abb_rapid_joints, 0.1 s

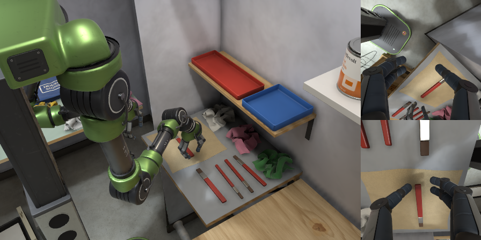R joints -38 0 95 -24 -63 -140, 452 16 953, -1 1 -100, -100 -4 1, 37, tips 0 -27 146, 12 27 146, -12 26 147. L joints -14 -39 132 -33 -63 -123, 292 225 1002, 8 -1 -100, 83 56 6, 59, tips 0 39 145, 12 -38 147, -12 -38 147. Torso joints 816. Base. Camera -50 -884 1997, 35 68 -64, 86 -50 -7
T_ROB_R: MoveAbsJ [-37.6,-0.1,95.4,-24.2,-63.3,-139.6], vmax, fine, tool0;
T_ROB_R: g_MoveTo 36.7;
T_ROB_R: Set_thumb [0.0,-27.3,145.7];
T_ROB_R: Set_index [11.5,26.6,146.4];
T_ROB_R: Set_middle [-11.5,26.4,146.8];
T_ROB_L: MoveAbsJ [-14.2,-38.8,131.5,-33.2,-62.8,-123.3], vmax, fine, tool0;
T_ROB_L: g_MoveTo 59.2;
T_ROB_L: Set_thumb [0.0,38.7,145.3];
T_ROB_L: Set_index [11.5,-37.6,146.5];
T_ROB_L: Set_middle [-11.5,-37.6,146.5];
Set_torso [815.9];
Set_base [0.0,0.0,0.0];

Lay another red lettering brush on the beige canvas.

T_ROB_R: MoveAbsJ [-31.3,-5.3,100.8,-21.0,-61.0,-146.3], vmax, fine, tool0;
T_ROB_R: g_MoveTo 36.4;
T_ROB_R: Set_thumb [0.0,-27.1,145.7];
T_ROB_R: Set_index [11.5,26.2,147.2];
T_ROB_R: Set_middle [-11.5,26.9,146.7];
T_ROB_L: MoveAbsJ [-14.3,-38.8,131.5,-33.3,-62.9,-123.3], vmax, fine, tool0;
T_ROB_L: g_MoveTo 59.6;
T_ROB_L: Set_thumb [0.0,39.2,145.2];
T_ROB_L: Set_index [11.5,-38.0,146.5];
T_ROB_L: Set_middle [-11.5,-38.0,146.5];
Set_base [0.1,-0.1,0.0];
